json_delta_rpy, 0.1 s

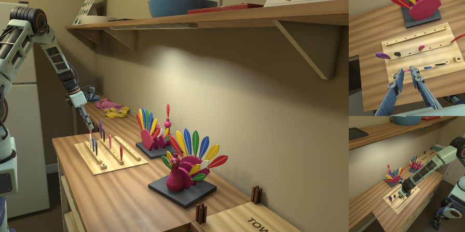R 420 461 995, 34 2 -94, 4 -100 0, 23. Base. Camera 138 -910 1436, 47 84 -27, 87 -48 3

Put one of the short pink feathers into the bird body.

{"arm": {"position": {"x": 8.8, "y": -20.9, "z": 4.6}, "rotation": {"roll": 0.5, "pitch": 0.5, "yaw": 0.5}, "grip": 0.00}}
